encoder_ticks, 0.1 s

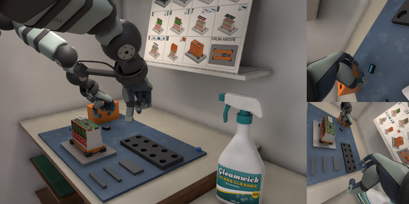R joints 154 48 37 116 37 -20 -58, 477 -193 178, -1 0 -100, 76 65 0, 31, tips 12 9 91, 13 69 92, 6 36 62, -8 34 56. L joints 130 15 36 102 50 8 -7, 568 185 57, -2 19 -98, -99 -12 0, 12, tips 14 -22 90, 14 -57 92, 5 -36 63, -8 -34 56. Torso joints 710. Base. Camera 192 -672 378, 55 79 -28, 81 -58 -2
3803,2593,2474,3363,2466,1815,1383,31,12,9,91,13,69,92,6,36,62,-8,34,56,3528,2215,2462,3203,2619,2134,1965,12,14,-22,90,14,-57,92,5,-36,63,-8,-34,56,710,0,0,2048

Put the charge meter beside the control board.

3803,2593,2474,3363,2466,1815,1383,31,12,10,91,13,69,92,6,36,61,-8,34,56,3513,2218,2473,3195,2643,2129,2057,12,14,-22,90,14,-56,92,5,-36,63,-8,-34,56,710,0,0,2048
